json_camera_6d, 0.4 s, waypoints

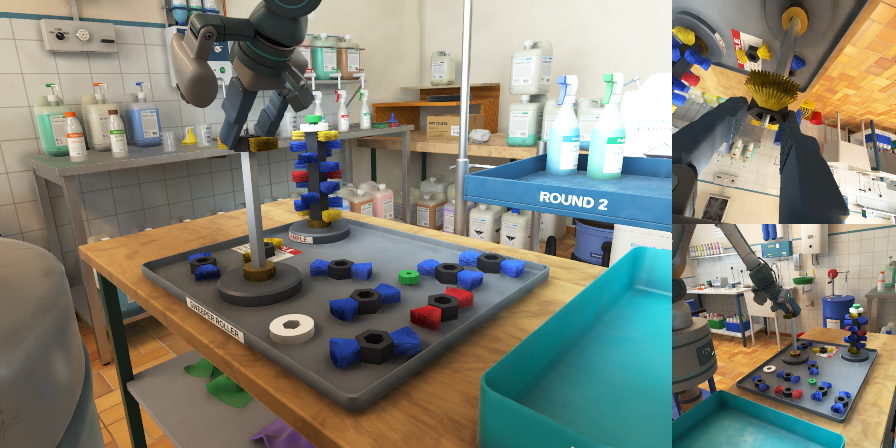R -151 -127 652, -44 58 69, -72 23 -65, 45. Camera 303, -4 -96 -28
{"arm": {"position": [-0.151, -0.127, 0.652], "rotation": [0.534, 0.782, -0.321, -0.724, 0.226, -0.652], "gripper": 0.045}}

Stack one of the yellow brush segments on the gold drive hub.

{"arm": {"position": [-0.145, -0.010, 0.687], "rotation": [0.534, 0.782, -0.321, -0.723, 0.227, -0.652], "gripper": 0.035}}
